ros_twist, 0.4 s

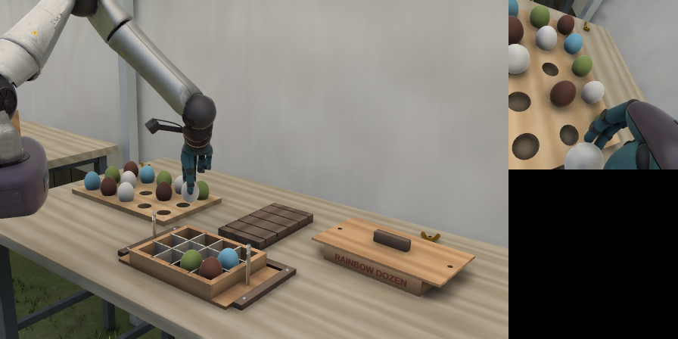R 485 213 85, -1 0 -100, 24 97 0, 37, tips 15 20 124, 23 72 126, 6 72 126, -10 41 58, -21 40 53. Base. Camera 153 -1003 515, 37 88 -29, 93 -37 3

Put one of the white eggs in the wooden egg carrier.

twist: {linear: {x: 0.025, y: -0.259, z: 0.015}, angular: {x: 0.01, y: 0.05, z: 0.00}}
gripper: {position: 0.023}
thumb: {thumb_x: 0.000, thumb_y: 0.000, thumb_z: 0.000}
index: {index_x: 0.000, index_y: 0.000, index_z: 0.000}
middle: {middle_x: 0.000, middle_y: 0.000, middle_z: 0.000}
ring: {ring_x: 0.000, ring_y: 0.002, ring_z: -0.004}
little: {little_x: -0.001, little_y: 0.002, little_z: -0.004}
cmd_vel: {linear: {x: 0.000, y: 0.000}, angular: {z: 0.000}}
